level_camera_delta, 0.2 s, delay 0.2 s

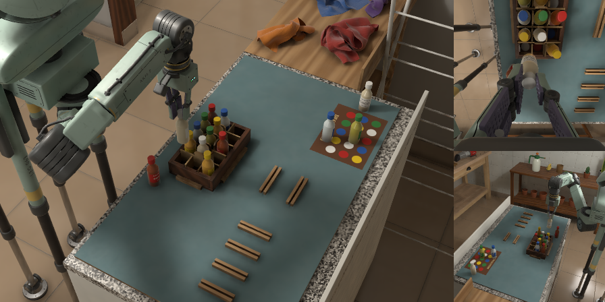R -119 1025 1058, 0 100 -1, 87 -1 -49, 18. Base. Camera 1273, 0 74 67, 100 0 0

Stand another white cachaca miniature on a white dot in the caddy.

R494509512501500500482 B500500500
